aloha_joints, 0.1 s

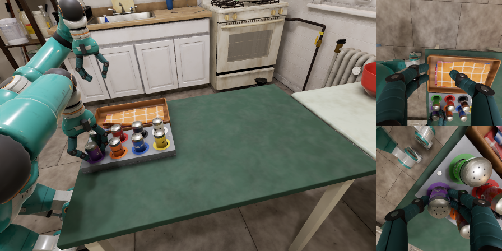R joints 149 54 -83 121 115 -84 53, 382 -28 55, -1 0 -100, 71 70 -1, 35, tips 0 -27 145, 12 24 147, -12 25 146. L joints 145 98 -65 120 -54 113 64, 383 282 179, 0 0 -100, 100 1 0, 40, tips 0 29 145, 12 -28 147, -12 -28 146. Torso joints 223. Base. Camera 621 -524 480, 12 78 -61, 98 -20 -6
[2.535, 1.711, -1.132, 2.100, -0.934, 1.967, 1.113, 0.31, 0.000, 0.029, 0.145, 0.012, -0.028, 0.147, -0.012, -0.028, 0.146, 2.595, 0.947, -1.456, 2.120, 2.008, -1.461, 0.917, 0.28, 0.000, -0.027, 0.145, 0.012, 0.024, 0.147, -0.012, 0.025, 0.146, 0.223, 0.000, 0.000, 0.000]

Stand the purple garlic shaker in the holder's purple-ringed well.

[2.535, 1.711, -1.132, 2.100, -0.934, 1.967, 1.113, 0.32, 0.000, 0.029, 0.146, 0.012, -0.028, 0.147, -0.012, -0.028, 0.147, 2.595, 0.947, -1.456, 2.120, 2.008, -1.461, 0.918, 0.39, 0.000, -0.036, 0.145, 0.012, 0.034, 0.147, -0.012, 0.035, 0.146, 0.223, 0.000, 0.000, 0.000]
